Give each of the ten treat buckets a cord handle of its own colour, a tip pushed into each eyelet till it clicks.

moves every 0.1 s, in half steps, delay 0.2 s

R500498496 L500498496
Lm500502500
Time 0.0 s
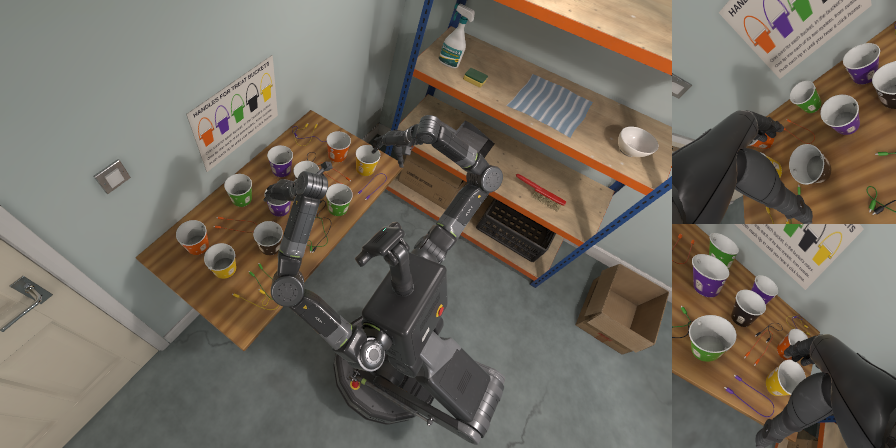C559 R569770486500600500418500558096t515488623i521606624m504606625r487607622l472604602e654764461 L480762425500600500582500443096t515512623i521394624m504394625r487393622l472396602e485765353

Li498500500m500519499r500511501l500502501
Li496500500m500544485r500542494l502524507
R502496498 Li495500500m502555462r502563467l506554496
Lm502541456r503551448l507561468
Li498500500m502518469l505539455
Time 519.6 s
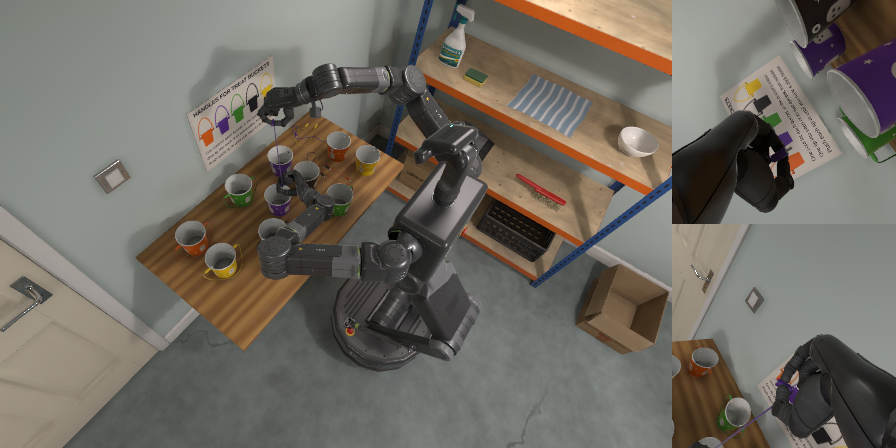C559 R468708459469595501405469503000t518536606i519554608m506545562r490543556l478542551e571697495 L465785462401512512488500401000t517460606i520450607m506455563r490459557l478458551e476748369

Lt501504500i498493500m500502507r500501504l501501503
Lt501509502i498487501m500501507r500502508l501502507
Lt500509502l500501504
Li499493501m500500502
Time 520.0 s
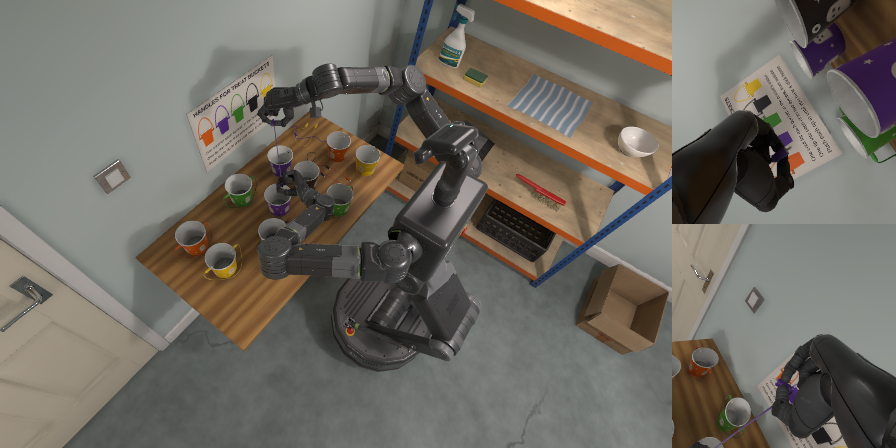C559 R468708459469595501405469503000t518536606i519554608m506545562r490543556l478542551e571697495 L465785462401512512488500401000t517460605i519448607m506456566r490458558l478459552e476748369

Lt500502499m500500504r500500502l500500502
Lr500500502
hold
Ll500500501
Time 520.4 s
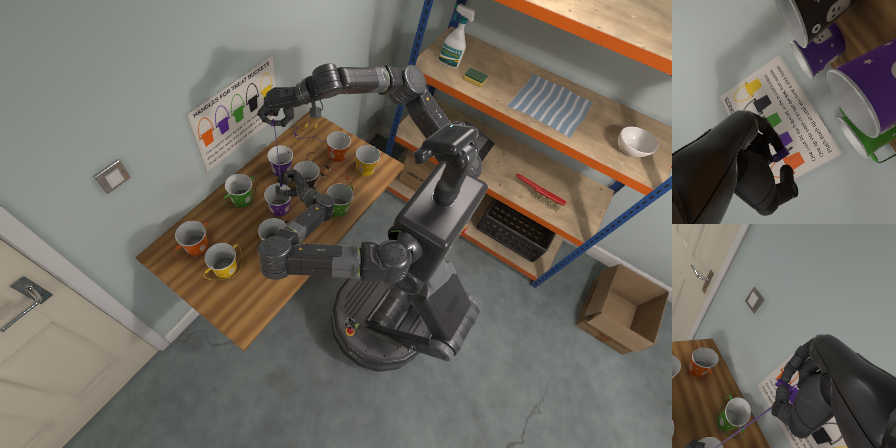C559 R468708459469595501405469503000t518536606i519554608m506545562r490543556l478542551e571697495 L465785462401512512488500401007t517469607i518437608m506457572r490460565l478460557e476748369

hold
Ll500501501
hold
L504498500
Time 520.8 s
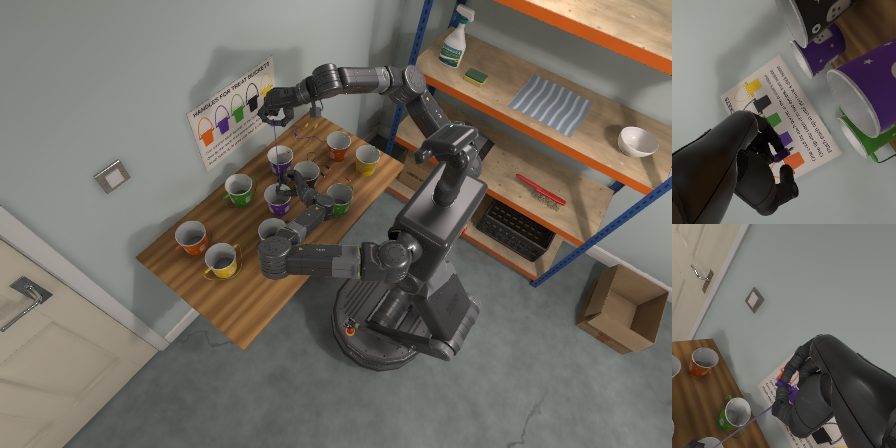C559 R468708459469595501405469503000t518536606i519554608m506545562r490543556l478542551e571697495 L465785462401512512488500401007t518469606i518437608m506456574r490460566l478460559e476748369

L506498500
hold
L506496500
hold
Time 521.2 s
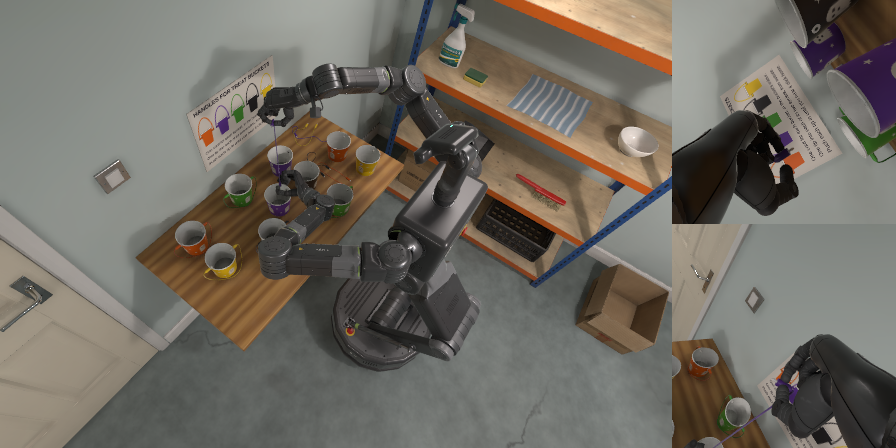C559 R468708459469595501405469503000t518536606i519554608m506545562r490543556l478542551e571697495 L466785462401512512488500401007t518469606i518437608m506456574r490460566l478461560e476748369

hold
hold
hold
hold
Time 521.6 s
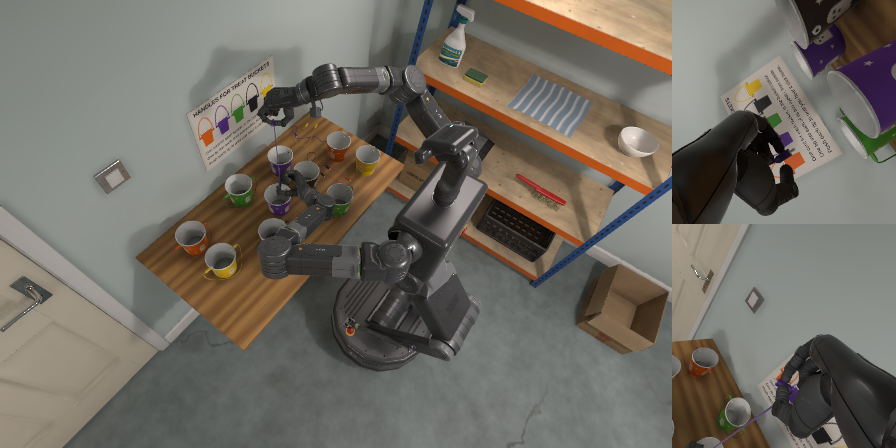C559 R468708459469595501405469503000t518536606i519554608m506545562r490543556l478542551e571697495 L466785462401512512488500401007t518469606i518437608m506456574r490460566l478461560e476748369

hold
hold
hold
hold
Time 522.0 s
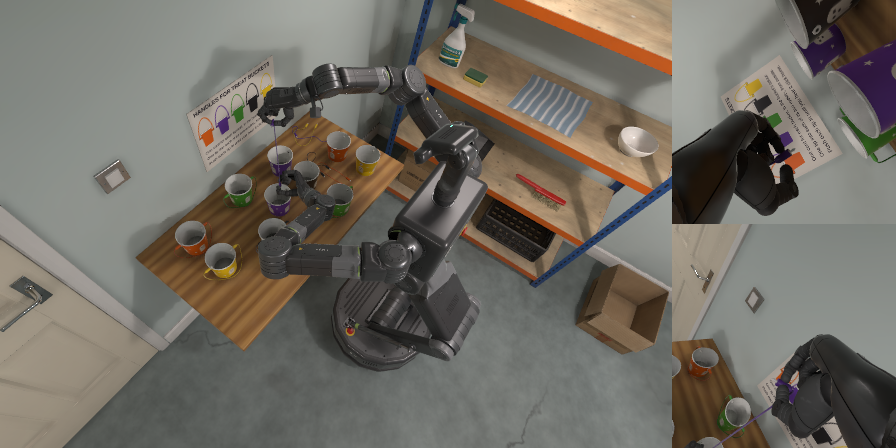C559 R468708459469595501405469503000t518536606i519554608m506545562r490543556l478542551e571697495 L466785462401512512488500401007t518469606i518437608m506456574r490460566l478461560e476748369

hold
hold
hold
L504498502
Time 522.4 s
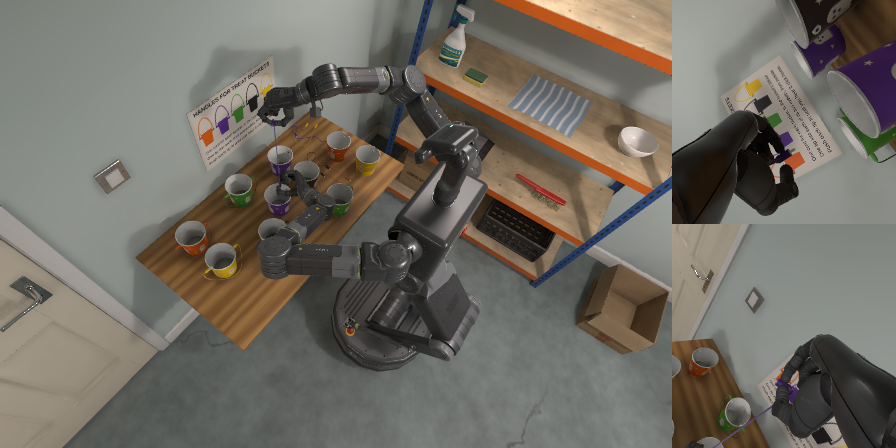C559 R468708459469595501405469503000t518536606i519554608m506545562r490543556l478542551e571697495 L466785462401512512488500401007t518469606i518437608m506456574r490460566l478461560e476748369

hold
hold
L502498500
hold
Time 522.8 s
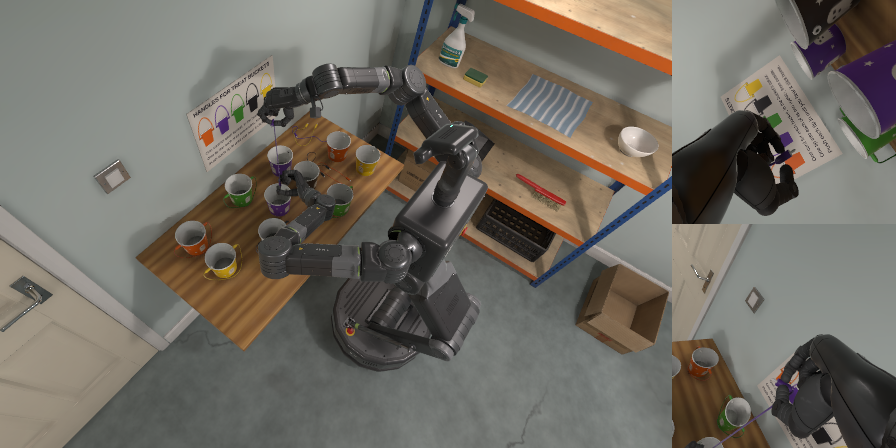C559 R468708459469595501405469503000t518536606i519554608m506545562r490543556l478542551e571697495 L466785462401512512488500401007t518469606i518437608m506456574r490460566l478461560e476748369

hold
hold
hold
hold
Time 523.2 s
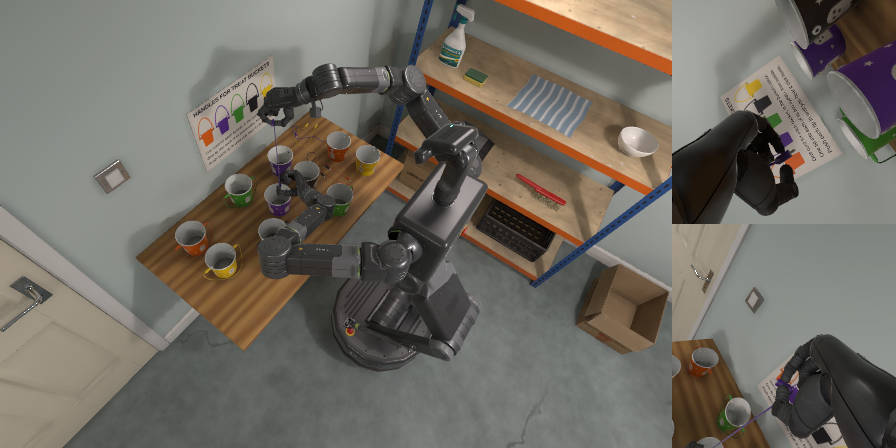C559 R468708459469595501405469503000t518536606i519554608m506545562r490543556l478542551e571697495 L466785462401512512488500401007t518469606i518437608m506456574r490460566l478461560e476748369

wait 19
L504498500
L506496502
L508496502
L508496502
L508498502
L508498502
